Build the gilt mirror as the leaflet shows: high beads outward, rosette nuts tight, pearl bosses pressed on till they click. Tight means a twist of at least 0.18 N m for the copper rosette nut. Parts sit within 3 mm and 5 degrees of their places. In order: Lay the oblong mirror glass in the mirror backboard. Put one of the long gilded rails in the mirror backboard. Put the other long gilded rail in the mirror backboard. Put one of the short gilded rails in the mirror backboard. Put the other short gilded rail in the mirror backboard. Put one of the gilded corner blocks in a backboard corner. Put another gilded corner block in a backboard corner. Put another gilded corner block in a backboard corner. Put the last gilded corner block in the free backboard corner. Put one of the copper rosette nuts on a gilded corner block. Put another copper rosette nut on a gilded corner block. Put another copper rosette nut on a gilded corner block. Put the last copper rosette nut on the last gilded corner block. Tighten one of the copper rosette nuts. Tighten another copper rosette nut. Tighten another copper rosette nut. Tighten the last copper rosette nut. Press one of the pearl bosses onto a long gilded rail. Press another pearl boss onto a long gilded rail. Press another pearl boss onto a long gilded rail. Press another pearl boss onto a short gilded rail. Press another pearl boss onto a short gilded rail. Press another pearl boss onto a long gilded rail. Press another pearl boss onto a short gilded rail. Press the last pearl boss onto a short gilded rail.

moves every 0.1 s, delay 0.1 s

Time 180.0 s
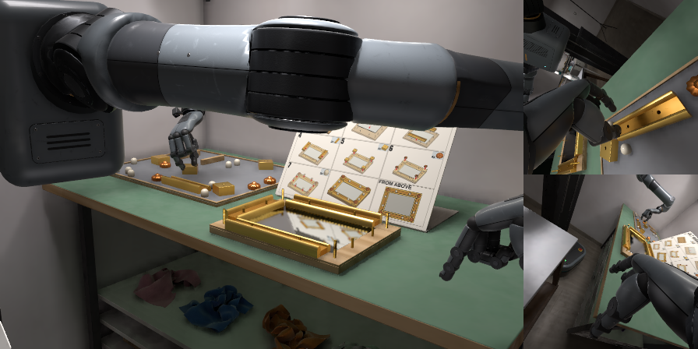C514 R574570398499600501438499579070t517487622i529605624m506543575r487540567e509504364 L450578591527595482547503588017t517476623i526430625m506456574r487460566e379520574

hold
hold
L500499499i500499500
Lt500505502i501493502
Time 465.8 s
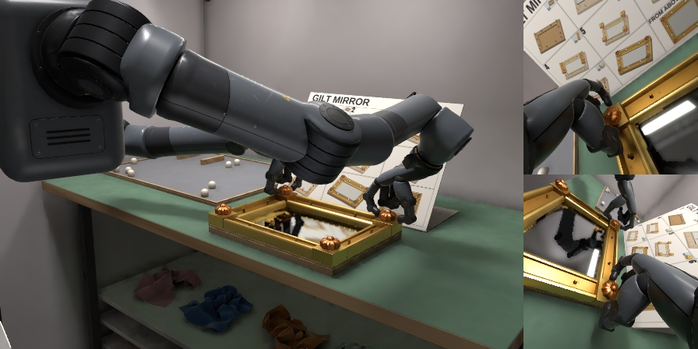C514 R567584502499600502448498585026t517517607i527575609m506544575r487540566e519530422 L514585550501600502435502424026t517483608i527425609m506457574r487460567e410553553

hold
hold
hold
Rt500504500i500495500 Lt500495500i500504500
Rt500510500i499490500 L500499500t500489500i499510500
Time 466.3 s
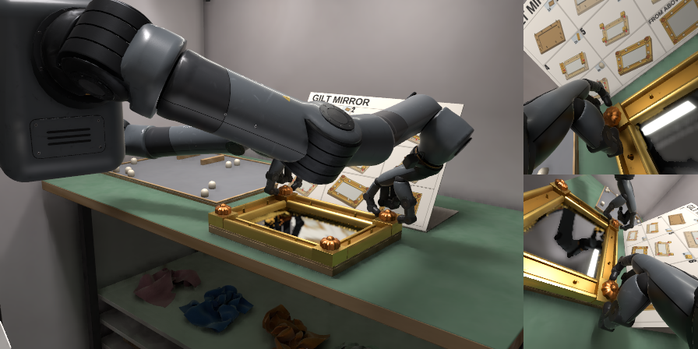C514 R567584502499600502448498585026t517517607i527575609m506544575r487540566e519530422 L514585550501600502435502424026t517483608i527425609m506457574r487460567e410553553

Rt500504500i500498499 Lt500496500i500502500
R500500499500502500500t501505499i500495497m500500498r500500498 L500499500500502499500t501495498i500505498m500500498r500500498
R501501498500510500500t501509497i499490495m500500497r500500497 L500500500500510499500t501489496i499510495m500500497r500500497
R501500498500521500500t502513495i499485493m500500497r500500497 L501500500500521500500t502484495i499515493m500500497r500500497
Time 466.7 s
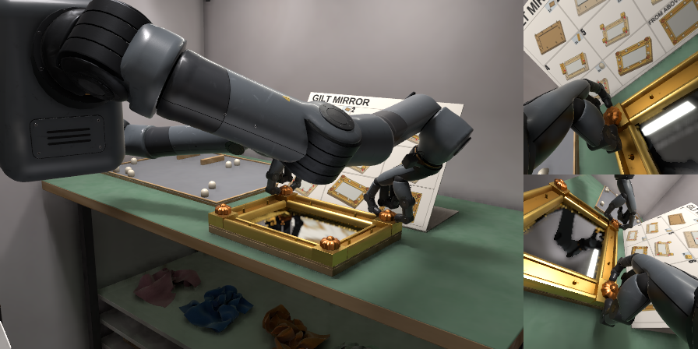C514 R567584502499600502449498586017t517524607i526571609m506544574r487540566e519530421 L514584550501600502434503425018t517478608i526429609m506457574r487460566e410553553

R501499498500535500500t501512496i499486494m500500497r500500497 L501499500500534500500i499513494m500500497r500500497
R502499497500545500500t502514495i499483493m500500497r500500497 L502499500500545500500t503483494i499516493m500500497r500500497
R502499497500549499500i499484494m500500497r500500497 L502499500500550500500m500500497r500500497e486471525
R502499498500550499500m500500497r500500497 L502500499500550500500m500500497r500500497
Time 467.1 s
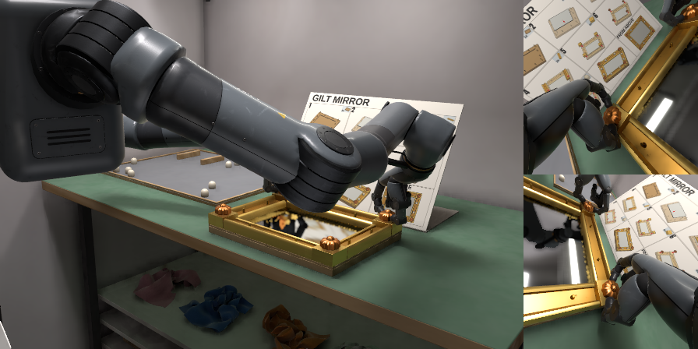C514 R568584501499600501495499600014t517526607i526570608m506544570r487540562e517537407 L514585550501600502406501465016t516476608i526430608m506456570r487460562e403547560

R501499498501550500500m500500497e483523489 L502500498500549500500m500500497r500500497
R501499498501549500500t503515495m500500497r500501498 L502500498499548500500
R501498498501548499500 L501500498499548500500m500500497r500499498
R501498498500548499500m500500497r500501498 L501500497499548500500
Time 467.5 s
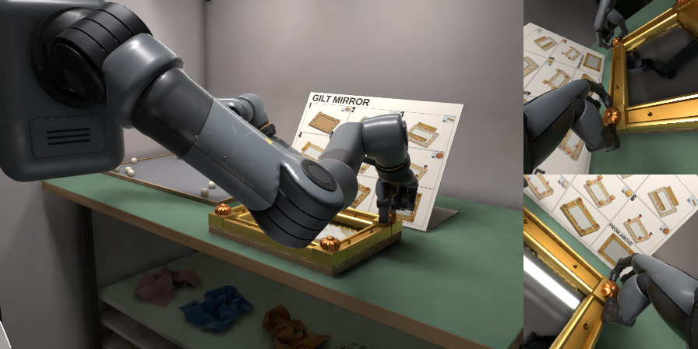C514 R567584501500600501565499576015t517525607i526569608m506544566r487541559e510546401 L515585550501600501407500538016t515475608i526430608m506456566r487460558e405534568

R501499498500549499500 L501500496500549500500
R501499498500550499500 L501500496500550500500m500499499r500499499
R500499498500550500500t502516494m500501500r500501499e493504544 L500500495500551500500
R500499499500550500500 L500500495500551501500
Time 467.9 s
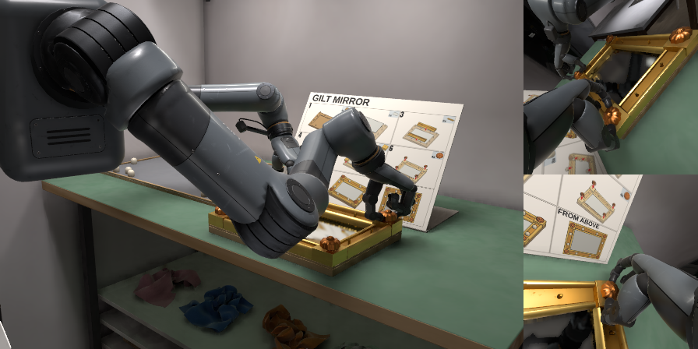C514 R567584500501600502599498512015t517524607i526568609m506544563r487542557e504553414 L516584550500600501457499590016t515475608i526430608m506456564r487459557e421529566

R500499499499550500500 L499500496500550501500
R500499499499549500500 L499500496500549501500
R500499499499534500500t504515494i499487494 L499500497501533501500
R500499498 L499500498501512500500
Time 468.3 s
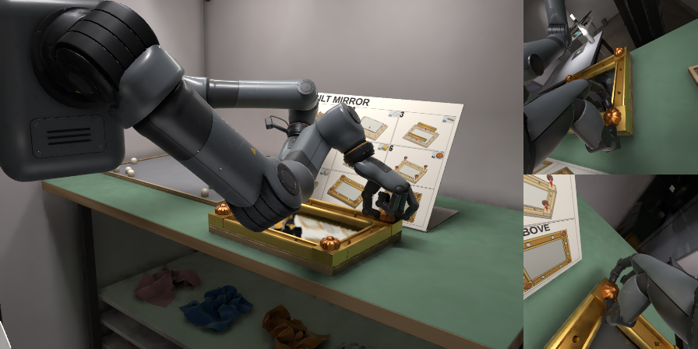C514 R566584500502600501580499440015t515524607i526567609m506545564r486542556e500551436 L516584549500600500532500595017t516477608i526431608m506455563r487458556e443523553

hold
hold
R500499499500500500500 L500499499500500500500
hold
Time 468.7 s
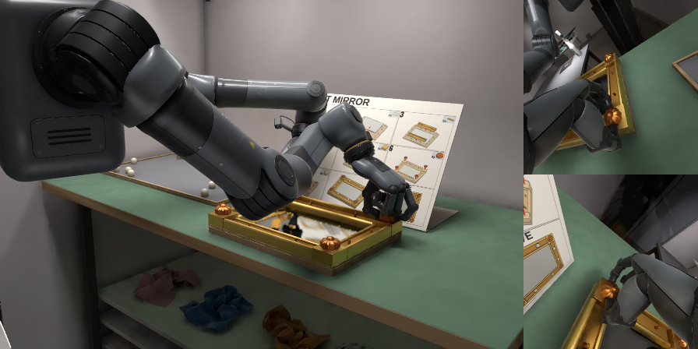C514 R566585500502600501573499432015t515525607i526568609m506545564r486542556e500550439 L516584549500600501542500591017t518477608i526432608m506455563r487458556e446522551

hold
hold
R500499499500500500500 L500499499500500500500
hold
hold
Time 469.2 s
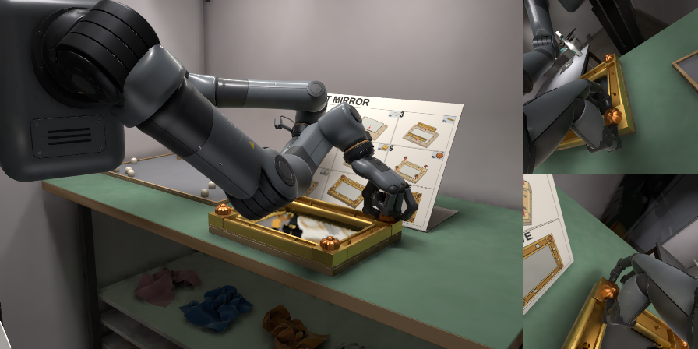C514 R566585500503600501572498431015t515525607i526568609m506545564r486542556e500550440 L516584549500600500542500591017t518477608i526432609m506455563r487458556e446522550

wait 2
R501499498t503508497i500493497 L499500499502500500500t501489497i499509497
R501499498500498502500t500501500i500499500 L499500499502498500500t500499500i500501500
R502498497500489502500t500499500i500501500 L500499500501490500500t500501500i500499500
R503498497500478501500t500498500i500501500 L500499500501479500500t500502500i500498500
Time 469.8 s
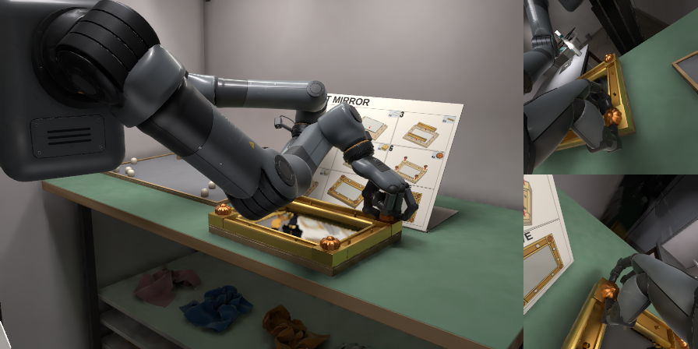C514 R565584500503600501573499432016t515524607i526569609m506545564r486542556e500550440 L516584549500600501541499591018t517478608i526432609m506455563r487458556e446522551

R503498498500465500500t500498499i500502500 L500499501501465500500t500502500i500498500
R503498498500455500500t500498499i500503500 L500499502501454500500t501503500i500497500
R502499498500450500500t500496500i500505500m500499504r500499503e510504449 L499499503500449500500t501504499i500495500m500501504r500501503e448513528
R502499499500448501500t501496500m500499507r500498506 L499499503500448499500t500503499m500500506r500501505
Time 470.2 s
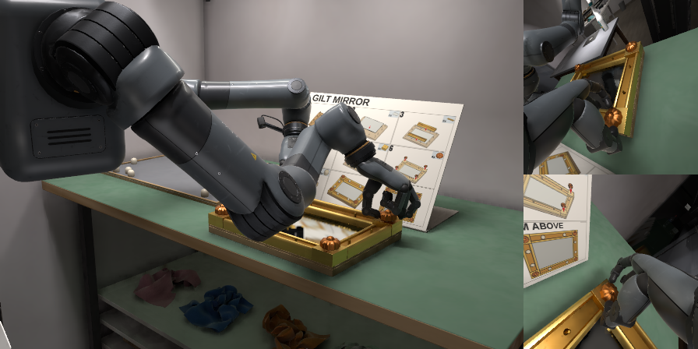C514 R567584500502600501596498474021t516520608i526571609m506545564r486542556e502554425 L516584549499600502495498600022t517480609i526429609m506455563r487458556e433527560

R502500500500448501500t501496500m500498507r500497507 L499500503500449499500t500501499m500500506r500501505
R501500501500449501500t501500500i500501500m500500506r500499506 L499500503500449499500m500500506r500501506
R501500502501450501500m500500504r500500505 L498500503500449499500m500500505r500501505
R500500503501450500500e516477478 L498499502500451498500m500500504r500500504
